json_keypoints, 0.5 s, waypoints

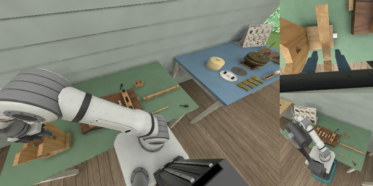R 336 548 203, 1 1 -100, -6 -100 -1, 41. Base. Camera -12 117 777, 52 -27 -81, -46 -89 0
{"arm": {"points": [335.7, 547.6, 322.6, 338.4, 579.0, 202.8, 334.4, 517.9, 202.4]}, "base": [0.0, 0.0, 0.000]}

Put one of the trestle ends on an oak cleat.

{"arm": {"points": [336.6, 547.1, 293.4, 339.4, 578.8, 173.7, 335.5, 517.7, 173.1]}}
